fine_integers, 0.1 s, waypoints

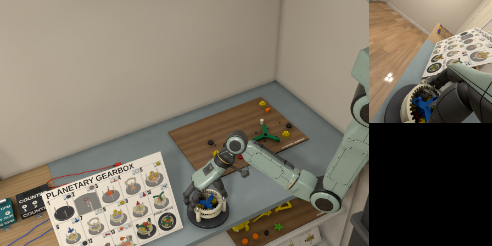R 337 403 70, 1 1 -100, -2 100 1, 115, tips 19 -12 148, 30 123 150, 8 124 150, -13 49 80. Base. Camera -620 694 1271, 75 -18 -64, -30 -95 -8
33711,40315,7012,-238,31312,121,11520,1948,-1249,14765,3028,12300,14995,848,12426,14990,-1326,4877,7958,0,0,0

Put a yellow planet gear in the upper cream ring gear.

33711,40315,9212,-272,31310,160,11520,1960,-1164,14778,3031,12469,14994,840,12405,14984,-1324,4877,7970,-2,-1,4
